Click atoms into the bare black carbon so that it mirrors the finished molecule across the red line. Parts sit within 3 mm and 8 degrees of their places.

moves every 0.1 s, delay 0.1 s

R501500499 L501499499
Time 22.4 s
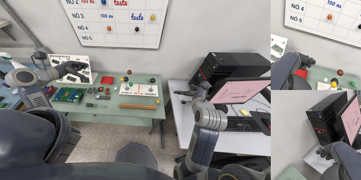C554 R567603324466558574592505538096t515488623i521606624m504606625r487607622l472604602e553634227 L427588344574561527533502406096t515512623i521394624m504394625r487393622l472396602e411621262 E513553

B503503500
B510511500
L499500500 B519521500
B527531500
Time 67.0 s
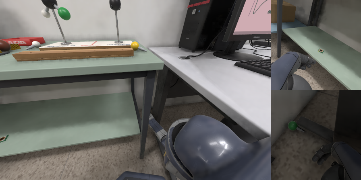C536 R515700392439571535578546542053t515513624i524581625m506581626r490540566l478539559e553634291 L363595241525561575594501467096t515512623i521394624m504394625r487393622l472396602e417629177 E461535

hold
hold
hold
hold
hold
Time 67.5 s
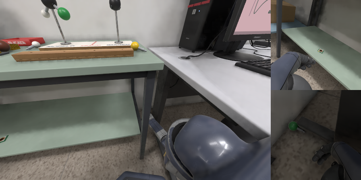C536 R515700392439571535578546542053t515513624i524581625m506581626r490540566l478539559e553634291 L363595241525561575594501467096t515512623i521394624m504394625r487393622l472396602e417629177 E461535

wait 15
R499499500 B500500499
R497499499500499500500 B502501496
R494500499 B503501493
R492500499500498500500 B504502490
R491499498500497500500 B506502488
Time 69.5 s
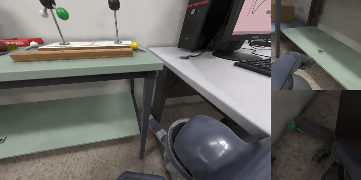C536 R514700392439571535578546543053t515513624i524581625m506581626r490540566l478539559e553634291 L363595241525561575594501467096t515512623i521394624m504394625r487393622l472396602e417629177 E461535

R489499498500497500500 B507503485
R486500497500496500500 B508503483
R485499497500496500500 B508503481
R485500496500496500500 B509504479
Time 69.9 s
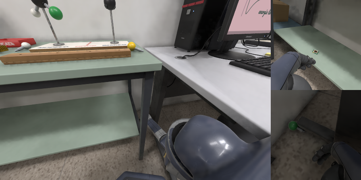C536 R509699391437571532576546547053t515513624i524581625m506581626r490540566l478539559e552634292 L363595241525561575594501467096t515512623i521394624m504394625r487393622l472396602e417629177 E461535

R485500496500496500500 B509504478
R483499495500496501500 B510504478
R484499495500496501500 B510504479
R484500495500495500500e500499504 B509504479
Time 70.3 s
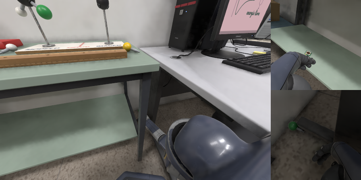C536 R502699389435571528572546551053t515513624i524581625m506581626r490540566l478539559e550634292 L363595241525561575594502467096t515512623i521394624m504394625r487393622l472396602e417629177 E461535

R485500495500496500500e500498504 B509503480
R487499496500497500500 B508503481
R488500496500496500500 B507503483
R490499496 B506503485
